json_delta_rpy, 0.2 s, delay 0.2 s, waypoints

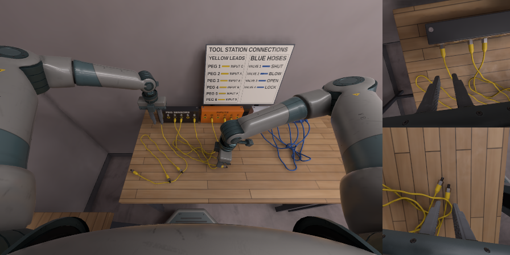R 409 -143 57, 0 1 -100, -98 20 1, 30. L 626 188 118, 0 0 -100, 0 -100 0, 30. Base. Head 0 52. Camera 134 -1 701, 61 0 -79, 0 -100 0

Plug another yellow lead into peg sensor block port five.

{"right": {"position": {"x": -9.3, "y": -18.6, "z": 24.5}, "rotation": {"roll": -0.5, "pitch": -0.1, "yaw": -20.5}}, "left": {"position": {"x": -0.7, "y": 0.7, "z": 0.0}, "rotation": {"roll": 0.1, "pitch": -0.2, "yaw": -0.1}}, "base": {"forward": -0.2, "left": 0.4, "turn_left": 0.0}, "head": {"pan": -0.6, "tilt": -0.4}}
